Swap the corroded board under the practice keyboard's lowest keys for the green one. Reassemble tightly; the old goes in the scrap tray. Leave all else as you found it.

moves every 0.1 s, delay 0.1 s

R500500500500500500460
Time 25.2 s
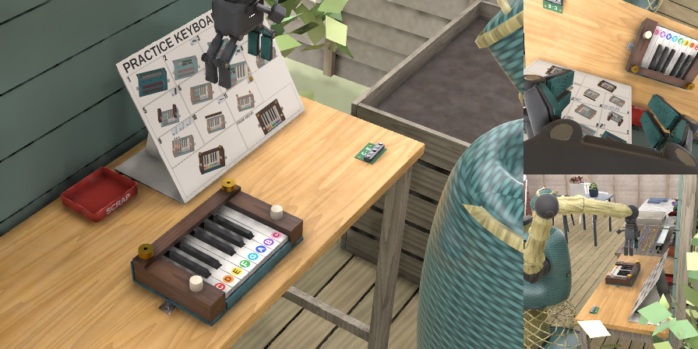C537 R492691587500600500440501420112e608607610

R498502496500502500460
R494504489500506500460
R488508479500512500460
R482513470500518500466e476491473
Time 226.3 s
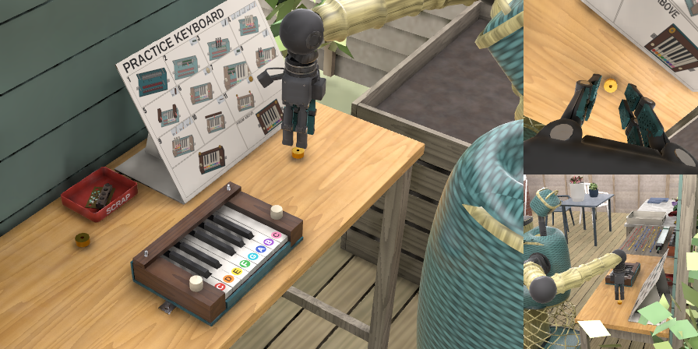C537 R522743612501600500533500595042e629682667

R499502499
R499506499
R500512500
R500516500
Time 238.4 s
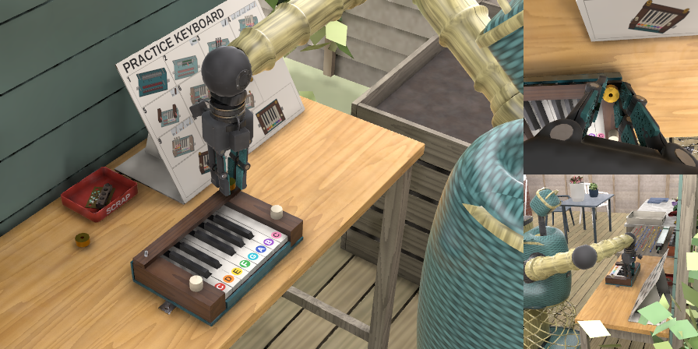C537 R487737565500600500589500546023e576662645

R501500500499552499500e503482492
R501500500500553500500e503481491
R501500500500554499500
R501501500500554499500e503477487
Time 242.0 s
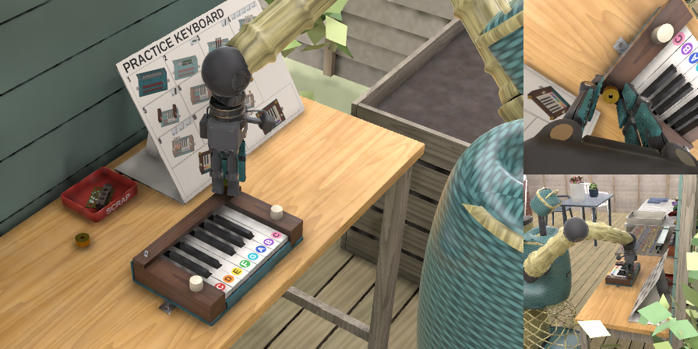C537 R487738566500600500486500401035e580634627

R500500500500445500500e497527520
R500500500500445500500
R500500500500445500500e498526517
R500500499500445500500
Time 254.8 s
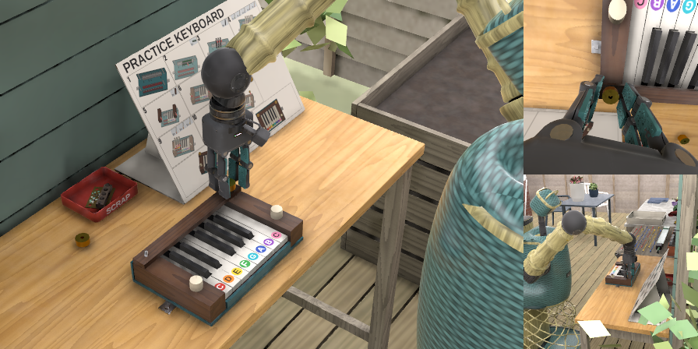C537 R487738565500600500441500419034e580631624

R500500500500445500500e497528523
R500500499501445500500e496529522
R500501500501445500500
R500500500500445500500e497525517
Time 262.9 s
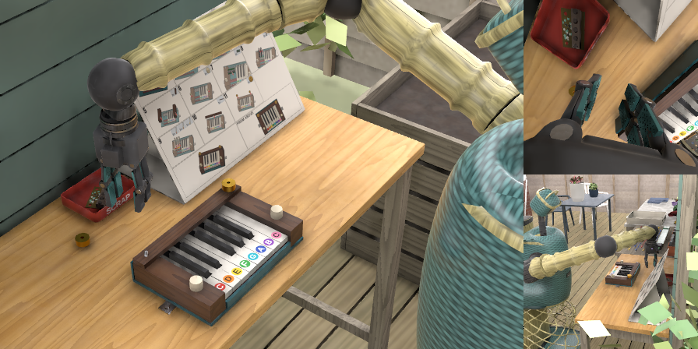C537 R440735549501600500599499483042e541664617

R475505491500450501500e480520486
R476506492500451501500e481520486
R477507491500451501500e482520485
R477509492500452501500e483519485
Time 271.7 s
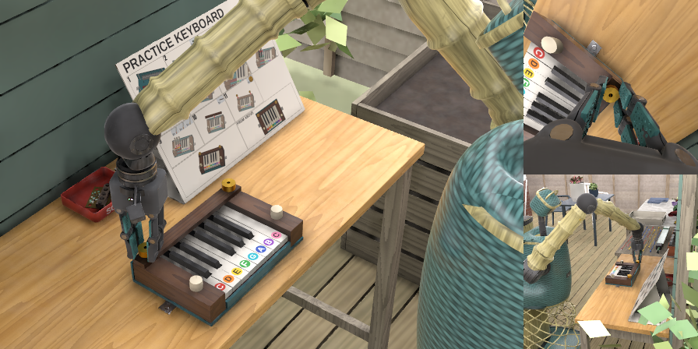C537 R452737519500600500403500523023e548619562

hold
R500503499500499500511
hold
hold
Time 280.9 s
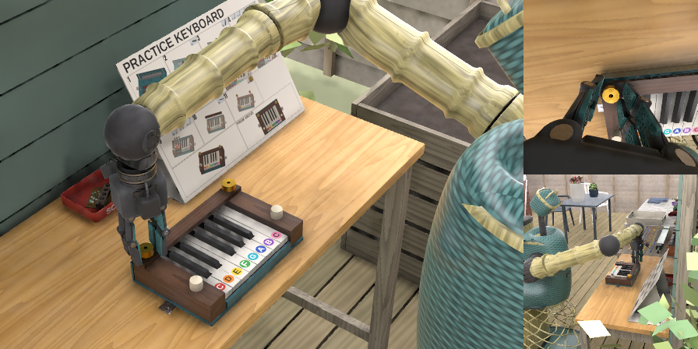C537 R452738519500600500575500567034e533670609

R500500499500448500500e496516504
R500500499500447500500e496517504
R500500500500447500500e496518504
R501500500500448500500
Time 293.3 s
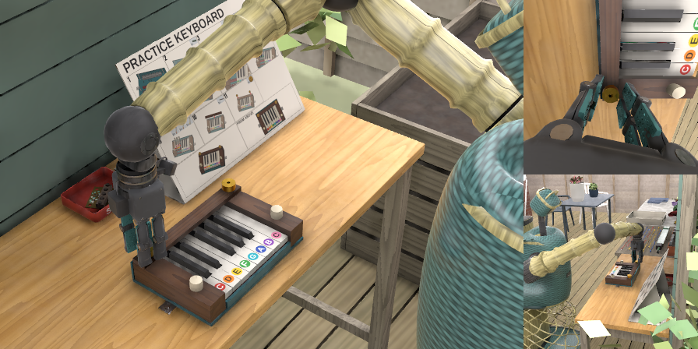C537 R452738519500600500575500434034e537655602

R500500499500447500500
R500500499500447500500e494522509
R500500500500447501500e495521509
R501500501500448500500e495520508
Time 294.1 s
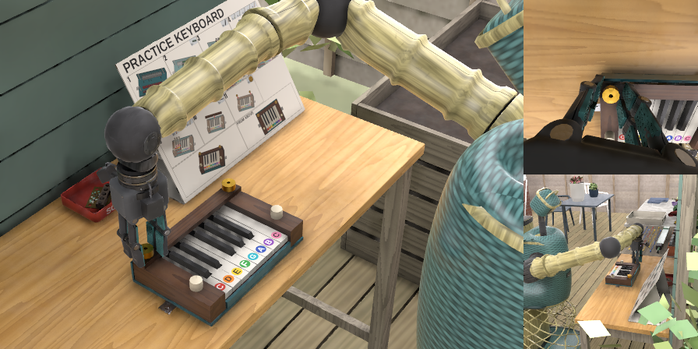C537 R452738519500600500572500569034e533670609

R500501500500448500500e496517504
R500500499500447500500e496516503
R500499500500447501500e497515503
R500500500500457501500
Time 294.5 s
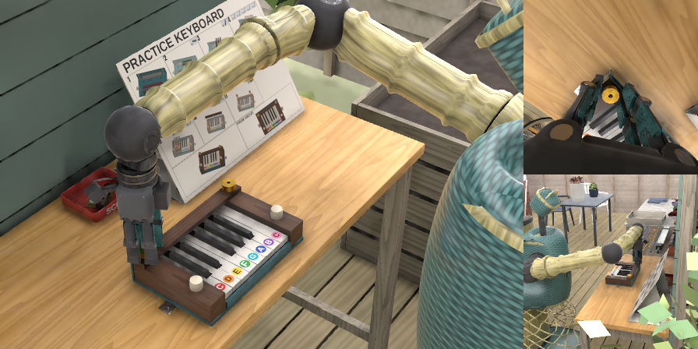C537 R452738519500600500502500600034e531677611

R500500500500478500500
R500499499501494500466
R500500499
R500500500500500500500
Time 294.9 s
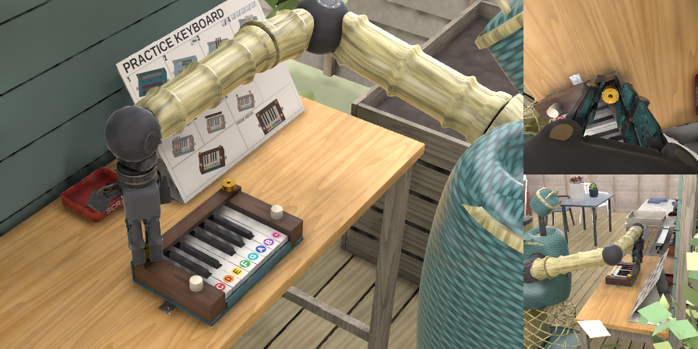C537 R452738519500600500472500596024e531680611

hold
R500500500500510500500e500501501
R500500500500531500500
R500500500500547500500e503487498
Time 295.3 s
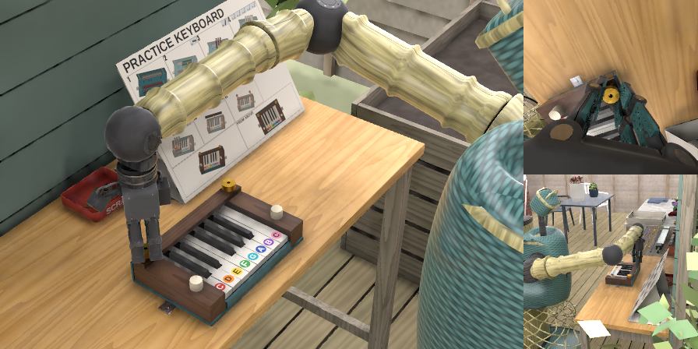C537 R452738519500600500484500599023e531680611

R500500500500552500500e502489497
R500500500500553500500
R500500500500553500500e504483496
R500500500500553500500
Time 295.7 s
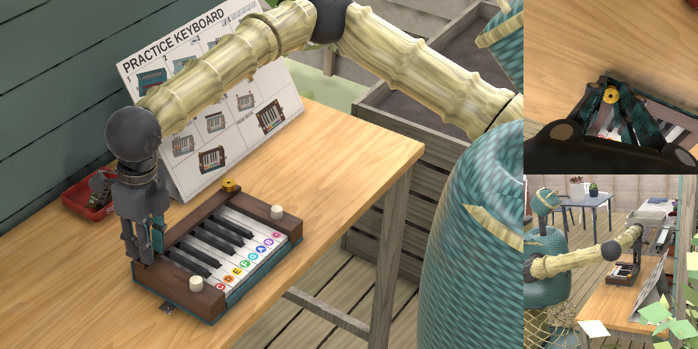C537 R452738519500600500557500582023e532674610

R500501500500553499500e504483495
R500501500500553499500e503486495
R500501500500553500500
R500501500500552499500e504481492
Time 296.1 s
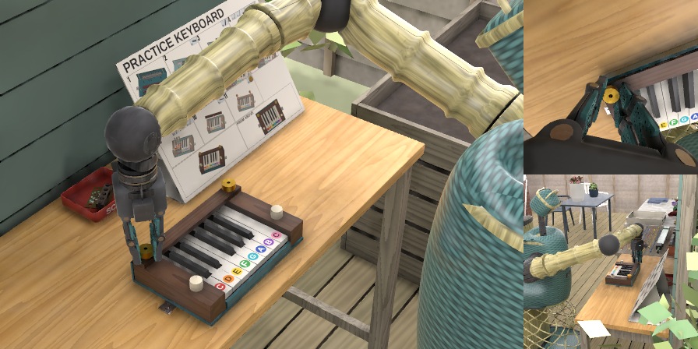C537 R452738519500600500600500507023e534664607

R500501499500553499500e504482492
R500501499500553499500
R500501499500554499500e505479489
R500501499500554499500
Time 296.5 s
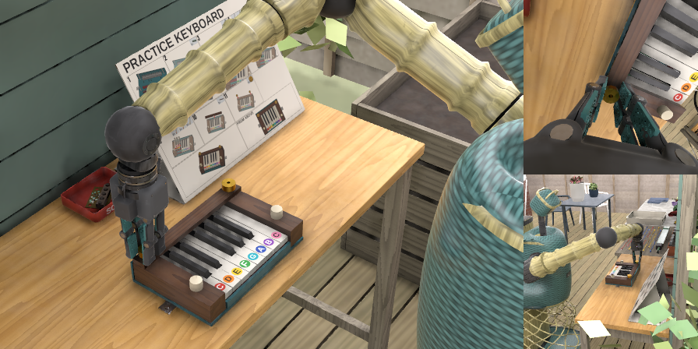C537 R452738519500600500581500442023e536657604

R500501499500555499500e505478486
R500501499500555499500
R500501499500555499500e506477483
R500501499500555499500
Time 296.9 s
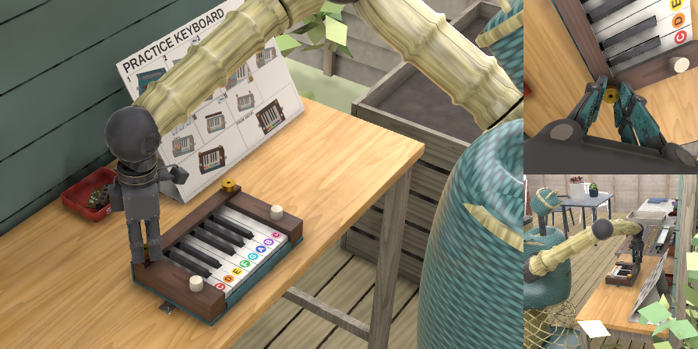C537 R452738519500600500512500401023e538647597

R500501499500555499500e506477479
R500501499500556499500
R500502499500557499500e507475473
R500502499501558499500e507475471
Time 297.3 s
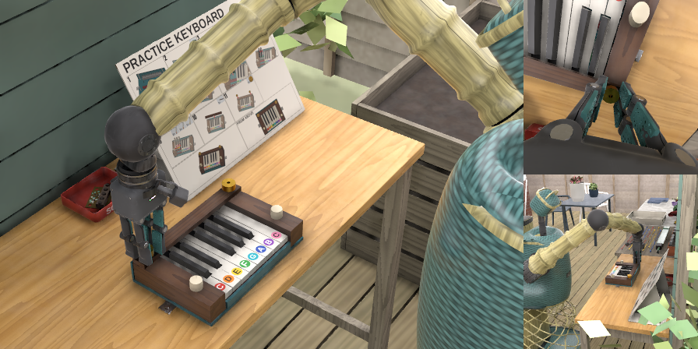C537 R452738519500600499434500425023e541637588

R500502499501558499500
R500502499501560499500e508476463
R500502499501557500500
R500502499500539500500
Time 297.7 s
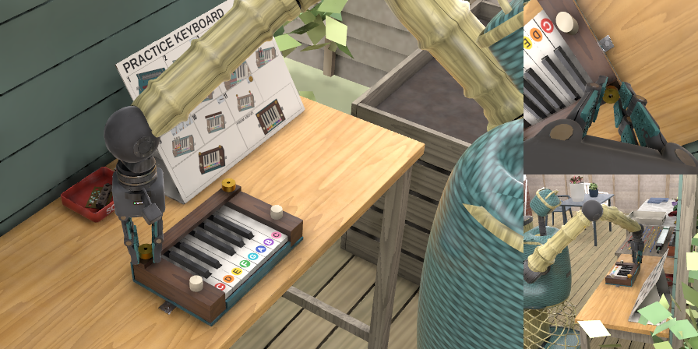C537 R452738519500600500400500509023e546624571

hold
hold
R500501499500503500500
hold
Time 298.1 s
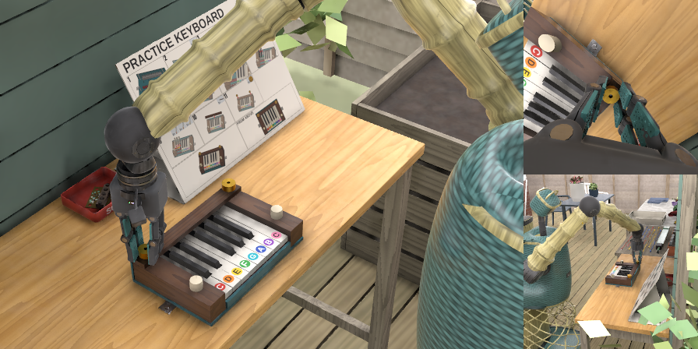C537 R452738519500600500402500521023e546622568

R500501499499502500513
hold
hold
hold
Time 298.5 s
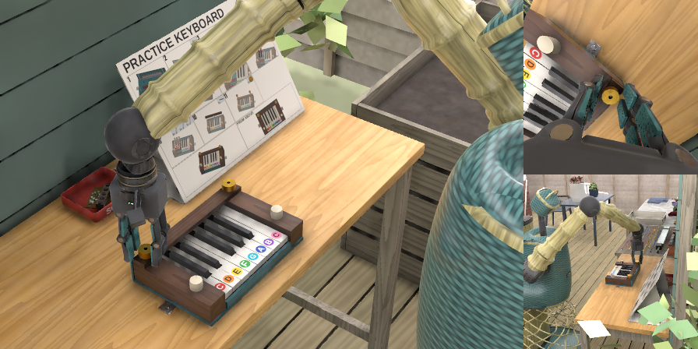C537 R452739519500600500403500523036e546622568

hold
hold
R500494500e501499503
R501486499500500500540e505496503
R506478495500500500540e510490500
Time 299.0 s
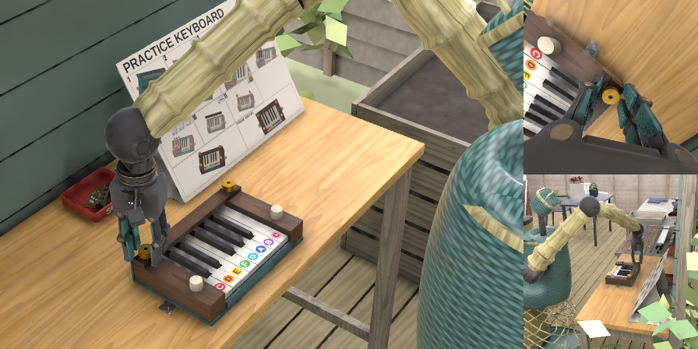C537 R452737519500600499403500523036e547622569

R512472491501500500540e515486497
R518466486501500500523
R522464483
R522467484
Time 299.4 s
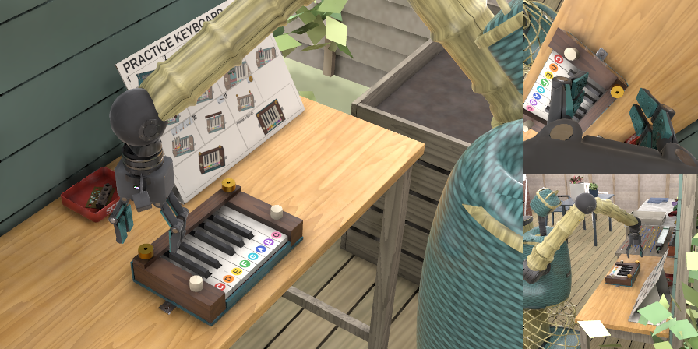C537 R458724515500600500403500523080e556614566

R519473486e518486499
R514483489e511492501
R510491492e507495499
R505496496e503497499
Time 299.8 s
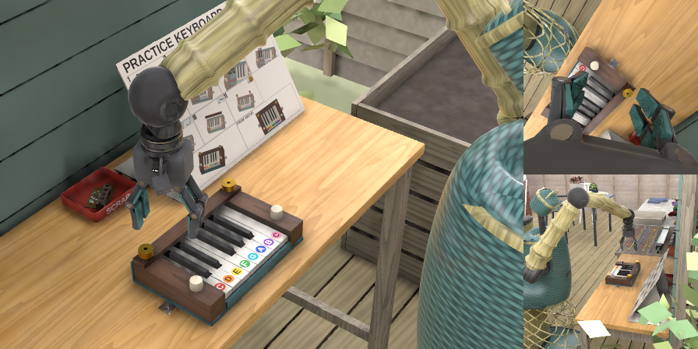C537 R465715510500600500403500523080e561609566

Re501499500
hold
hold
hold
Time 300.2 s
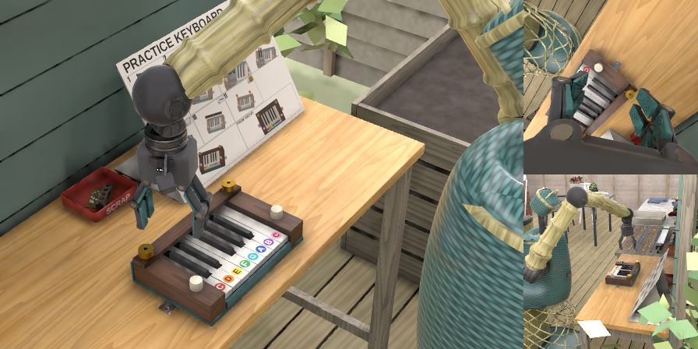C537 R466714509500600500403500523080e562609565

hold
hold
hold
hold
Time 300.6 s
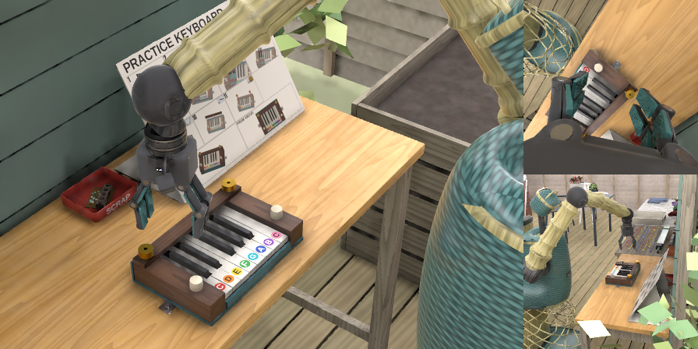C537 R466714509500600500403500523080e562609565

hold
hold
hold
hold
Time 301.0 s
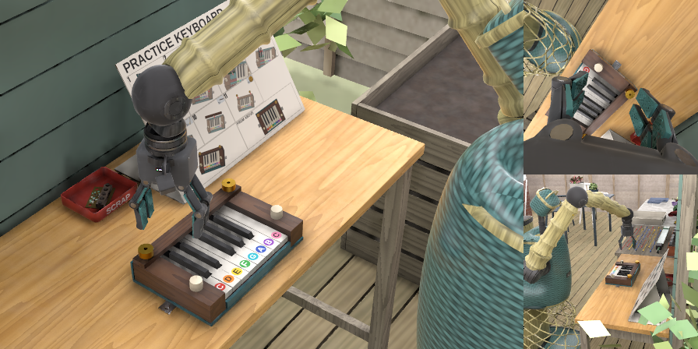C537 R466714509500600500403500523080e562609565

done
